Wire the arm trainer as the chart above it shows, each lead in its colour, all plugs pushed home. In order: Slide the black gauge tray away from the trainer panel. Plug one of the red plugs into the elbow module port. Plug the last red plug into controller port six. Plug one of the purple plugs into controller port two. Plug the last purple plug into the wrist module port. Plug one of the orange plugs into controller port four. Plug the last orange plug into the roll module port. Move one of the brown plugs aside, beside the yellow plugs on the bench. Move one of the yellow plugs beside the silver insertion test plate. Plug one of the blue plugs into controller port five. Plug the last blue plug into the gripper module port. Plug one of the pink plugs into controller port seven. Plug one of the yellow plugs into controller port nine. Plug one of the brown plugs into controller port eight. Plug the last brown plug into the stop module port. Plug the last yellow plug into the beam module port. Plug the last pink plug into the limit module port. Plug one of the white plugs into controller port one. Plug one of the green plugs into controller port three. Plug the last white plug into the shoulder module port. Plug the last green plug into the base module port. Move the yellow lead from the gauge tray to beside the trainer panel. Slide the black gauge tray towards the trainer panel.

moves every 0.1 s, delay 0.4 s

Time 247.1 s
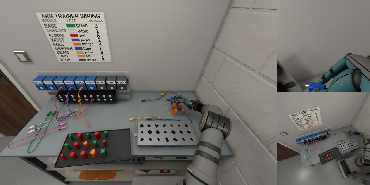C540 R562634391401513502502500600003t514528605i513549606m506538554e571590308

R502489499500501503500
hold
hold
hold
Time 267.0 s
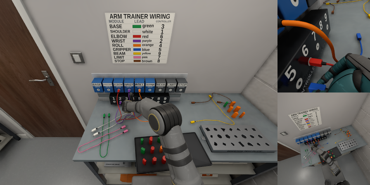C540 R503653396484562577595531495003t512527604i513549606m505538554e521575305

hold
R501499501500501500500
R501499500
hold
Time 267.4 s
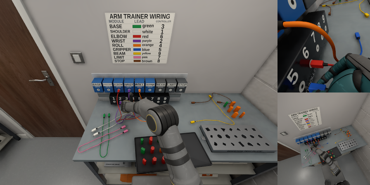C540 R503653398488559580595531491003t512527604i513549606m505538554e519576306

hold
hold
R501501501
R500501502
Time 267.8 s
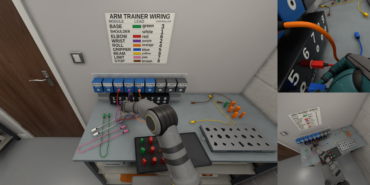C540 R503652398489559580595531490003t512527604i513549606m505538554e519577306

R500501504
R500500504
R501500505
R501500505
R501500505
hold
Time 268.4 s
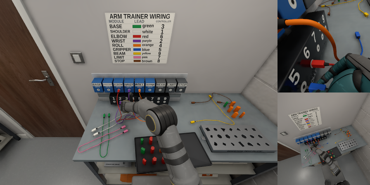C540 R503653398489559580595531490003t512527604i513549606m505538554e519577306

Rt502508498i502491497
Rt502509498i502490497
Rt502511497i502488496m500500499
Rt502512497i502487495
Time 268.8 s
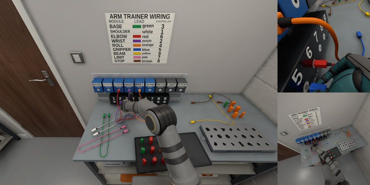C540 R503653400489559580595531490003t512528604i513549606m505538554e519578307

Rt502513496i502485494
Rt502514496
Ri502485494
Rt503520492i504479490
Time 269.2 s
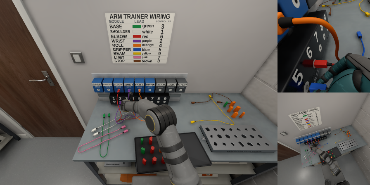C540 R503653400489559580595531490002t512529604i514549606m505538553e519578307

R500499502t504524490i505476488
Ri505475488
R499499504
R499500505
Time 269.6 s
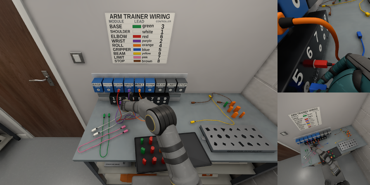C540 R503653400489559580595531490002t511529604i513548606m505538553e519578307

R499500507
R499500508
R498500509
R499501509
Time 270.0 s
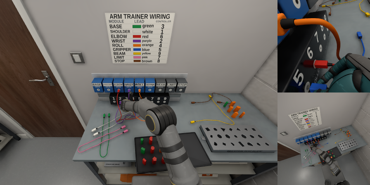C540 R503653400489559580595531490001t510530604i513549606m505538553e519579308

R499501509
R499501509
hold
hold
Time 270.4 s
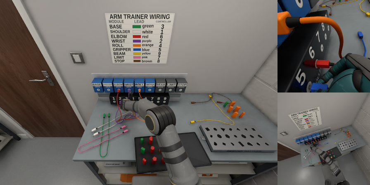C539 R503653402490559580595531490001t510530604i513549606m505538553e518580309

R499500508
hold
hold
hold
hold
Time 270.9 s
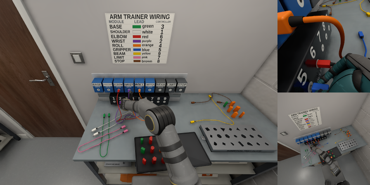C539 R503653402490559580595531490000t508531603i513549606m505538553e518580309

R499501505
R500501503
R501500500
R501500498
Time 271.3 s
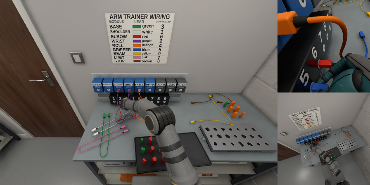C540 R503653403490559580595531490000t509531604i513549606m505538553e518581309

R501500497
hold
Rt504517494i503480492m500500499
Rt504515495i503483493
R500499501t503513496i501484494
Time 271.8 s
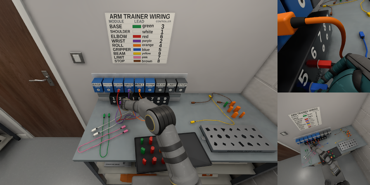C540 R503653402489559580595531490001t510530604i513549606m505538553e519580308

Rt503515495i500482493
Rt503512497i502486495
Rt503512496
hold
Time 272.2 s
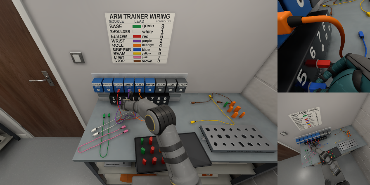C540 R503653401489559580595531490001t511529604i516549606m505538552e519579308

Rt503515495i501483493
Rt503517494i501480492
Rt503518493i502479491
Rt503512496i502486495m500500502
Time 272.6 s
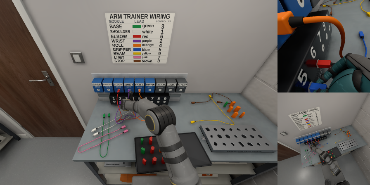C540 R503653402489559580595531490002t511529604i516549606m505538552e519580308

R501500501t502501499i499499498m500499504
Rt502493500i499507499m500499508
Rt502492500i500509499m500499505
Rt502492500i500509499
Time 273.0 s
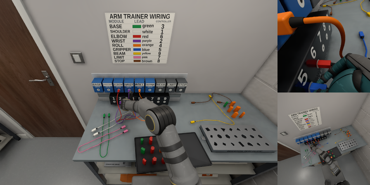C540 R503653402489559580595531490001t511529604i514549606m505538553e519580308

Rt500496500i499504500m500500502
Rt500499500
Rm500500502
Ri500499500m500500502
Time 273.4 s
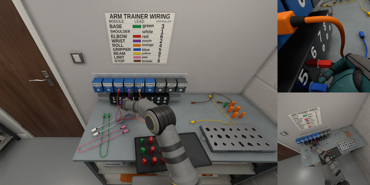C540 R503653402489559580595531490010t513523604i513556605m505536559e519580308

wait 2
R501491492500495502500
R501482482501491503500
R496476465502491506500
R490475452503495508500
R486471446503499508500
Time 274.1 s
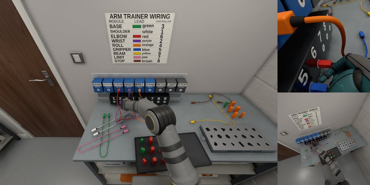C540 R503652401488559580595531491014t513521604i513558605m505536562e519579308

R485463447501500507500
R487452455498498502500
R490443465495495498500
R495437476490489492500
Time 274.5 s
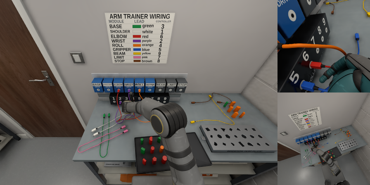C540 R500644388478555581592538500014t513521604i513558605m505536562e523566297

R501437484485483488500
R509444491482477485500
R515454497480473484500
R521464500480470483500
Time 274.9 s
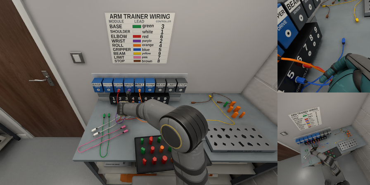C540 R496627376474557578592538503014t513521604i513558605m505536562e527557283

R524471502480469482500
R526479502481469482500
R528485503482470481500
R530492504482470481500
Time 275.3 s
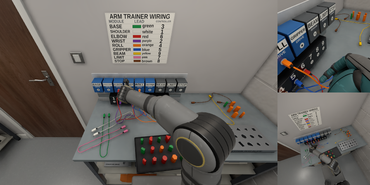C540 R499612373467577555594525522014t513521604i513558605m505536562e532553275

R532498504483470480500
R535504504484470479500
R537508504486470478500
R539512504487470476500
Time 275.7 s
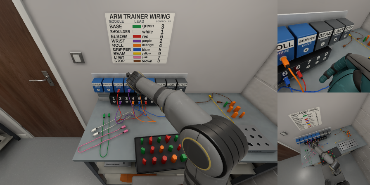C540 R508606372471592526586513549014t513521604i513558605m505536562e535553275

R541516504488471476500
R542520504489471475500
R543524504490471475500
R543530504491471474500
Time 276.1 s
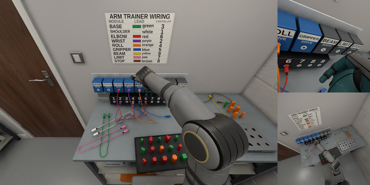C540 R520609372490599502567505574014t513521604i513558605m505536562e536553277

R542537504492471475500
R540547504494473475500
R538554505495475477500
R535560505497478480500
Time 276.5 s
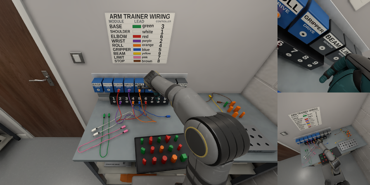C540 R535616373519598491540500592014t513521604i513558605m505536562e538554278

R532562506498480484500
R528563507500483488500
R524561509500485491500
R519552509500488494500e499516529
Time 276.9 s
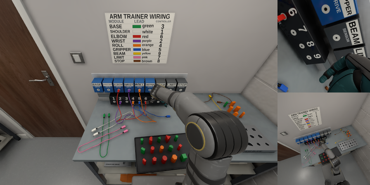C540 R548632375547588495512500599014t513521604i513558605m505536562e540555282

R514540508500491497500
R508524505
hold
hold
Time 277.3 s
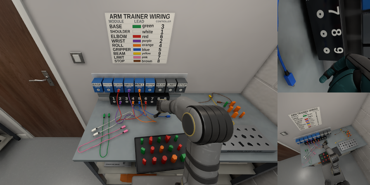C540 R556650377557582502496500600014t513521604i513558605m505536562e541558289

hold
hold
R495504500
R490508500500499500500
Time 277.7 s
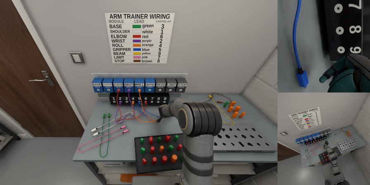C540 R559658379558581506490500599014t513521604i513558605m505536562e540562295

R488513500
R490515500
R494515500
R496513500
R498509500
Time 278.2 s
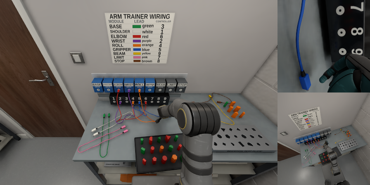C540 R557660379558581506489500599014t513521604i513558605m505536562e540563296

hold
hold
R501500500
hold
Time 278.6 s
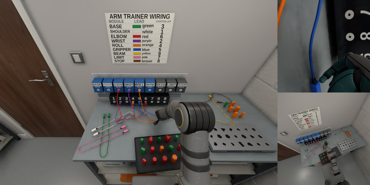C540 R555664379558581506489500599014t513521604i513558605m505536562e539565299

Rt500501500
Rt501505499i501495499m500500499
Rt501506499i501494499m500500497
hold
Rt500503499i500497499m500500497
Rt500503500i500497500m500500497
Ri500498500
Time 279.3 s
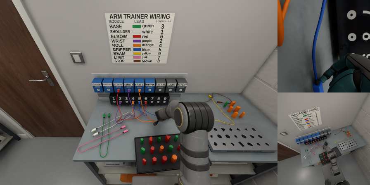C540 R555665379558581507489500599009t513524604i513555605m505536561e539565299

Rt500502500i500498500m500500498
Rt500503499i500497499m500501498
R501498500
R500487500500499500500
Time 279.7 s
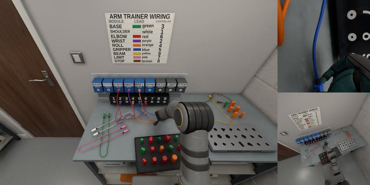C540 R555665379558581507489500599004t513527603i514552604m505536557e539565299

R499474500500497500500
R496462500500492500500t500503500i500497500
R494456500500486500500m500500499
R492458500500482500500t500504499i501496499
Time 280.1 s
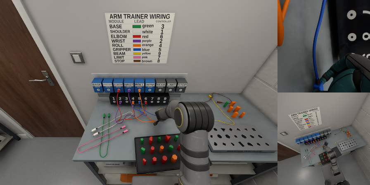C540 R555665379558581506489500599003t513528603i513551604m505537555e539565299

R491463500500480500500t500505499i501495499
R491469500500479500500t500506499i501494499
R491473500500479500500m500501499
R491475500500479500500t501507498i501493498
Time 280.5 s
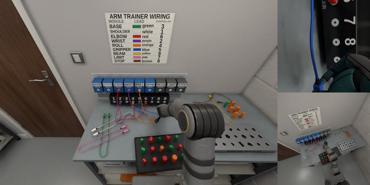C540 R553653379557581512479500598003t513528604i513551605m505537555e539561292

R490476501500479500500t501508498i501492497
R489477502500479500500i501491497e493495486
R489477502500479500500e492496488
R487477502500479500500
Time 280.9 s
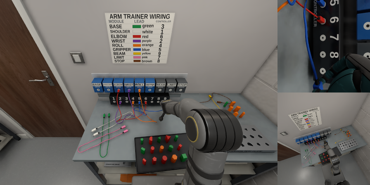C540 R550642379552581527454500589003t513529604i513551605m505538553e540555282

R487477503500480501500t501509497m500500499
R486476505500480501500
R485476507499479501500i502491497
R483476509499479500500i502490497
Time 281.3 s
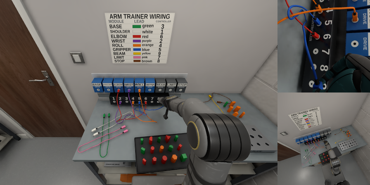C540 R545634380545581539434500575002t513529604i513550605m505538553e538554277

R482477511499479500500
R481479512499479500500t500509497
R481481513499479501500i501489496
R481484513500479501500t501510497
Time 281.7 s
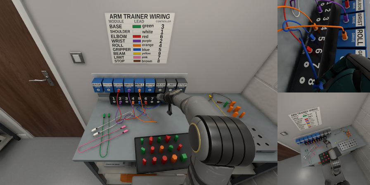C540 R540626383534581548418500558002t513530604i514550605m505538552e539553277

R480487513500479501500
R479492513501479500500t501511497i502489496
R479498511501479500500
R481506509504480500500t501512496i502488496
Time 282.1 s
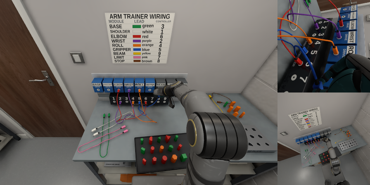C540 R534620386523582553408500540002t513529604i513550605m505538552e539554279

R482511508505481500500
R485513513506484500500
R489512517505488500500i502487495
R494508515
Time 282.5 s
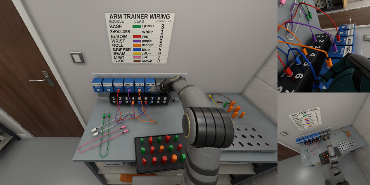C540 R526619391509581558401500514002t513529604i513550605m505538552e539558287

hold
hold
hold
R500499502499500500500
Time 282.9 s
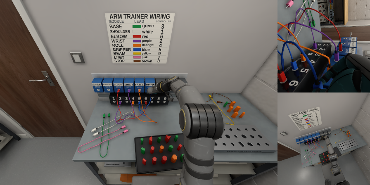C540 R521622395499578563400500499002t513530604i513550605m505538552e540562294

R500499504498500500500
R500500505497500500500
R501500505497501500500
R501500505
R501499505
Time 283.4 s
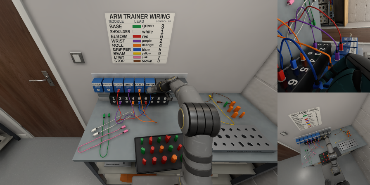C540 R521623396499578563400500498002t513529604i513550605m505538552e540562295

R500500506
R500500506
hold
R501499504
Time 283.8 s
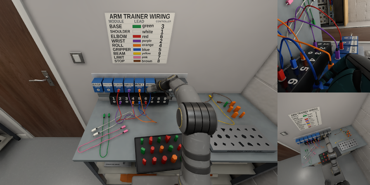C540 R521623398500579561400500499002t513529604i513550605m505538552e540564297

hold
hold
hold
Rt500519492i503482492m500500501
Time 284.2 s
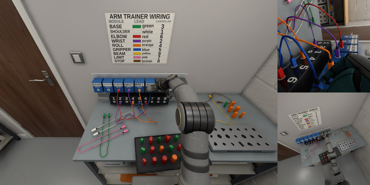C540 R521623399500579561400500499002t514529604i513550605m505538552e539565298

R502501502t501522490i504479490
R502501503t501523490i504478490
R502501505
R502501506
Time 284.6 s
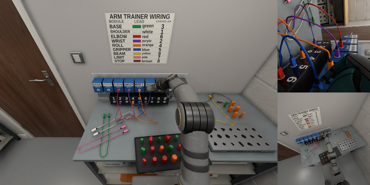C540 R521622399500579561400500499001t514530604i513549605m505538552e540565299

R503501508500500500500
R503501509
R503501509
R503501509
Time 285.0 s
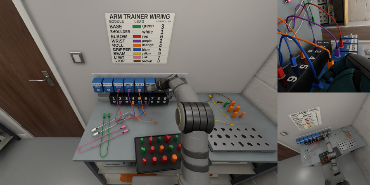C540 R521623400499579561400500499001t514530604i514550605m505538553e540565299

R502501509
R503501509
R503502508
Rt499521490i503477489m500500499
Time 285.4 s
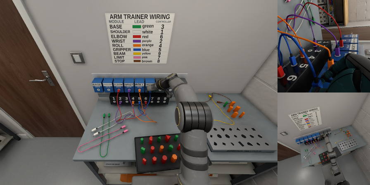C539 R522623401499580560400500498001t516531604i514550605m505538553e540566301

hold
R502501506
hold
hold
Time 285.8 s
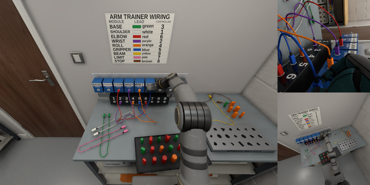C539 R522623402499580560400500498001t515531604i514550605m505538553e540567301

hold
R502500502
R501499499
R501499498
R501499497
R501499498500500500500
